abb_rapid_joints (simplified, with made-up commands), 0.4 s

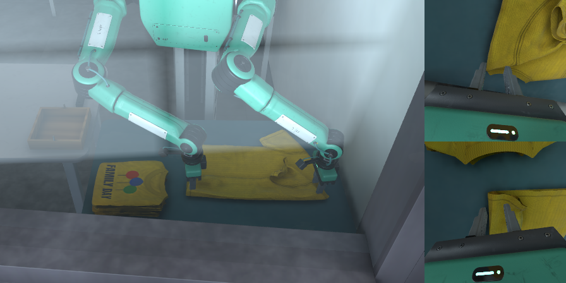R joints 72 2 -99 73 -101 78 -32, 549 96 71, -7 -2 -100, -95 -29 8, 33. L joints 86 -10 120 94 92 61 22, 491 515 70, -8 -1 -100, -96 -28 8, 34. Torso joints 685. Base. Camera 1554 274 1230, -72 -8 -69, -14 99 3
T_ROB_R: MoveAbsJ [71.7,1.7,-99.2,73.5,-101.5,77.9,-32.4], v10, fine, tool0;
T_ROB_R: g_MoveTo 32.5;
T_ROB_L: MoveAbsJ [86.3,-9.7,120.2,93.8,91.6,60.5,21.9], v10, fine, tool0;
T_ROB_L: g_MoveTo 33.6;
Set_torso [685.1];
Set_base [0.0,0.0,0.0];

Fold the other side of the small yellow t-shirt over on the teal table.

T_ROB_R: MoveAbsJ [70.4,1.0,-98.9,70.9,-101.2,77.5,-27.8], v40, fine, tool0;
T_ROB_L: MoveAbsJ [84.8,-8.5,120.1,90.8,90.8,60.7,17.1], v40, fine, tool0;
Set_base [0.0,-0.1,0.0];
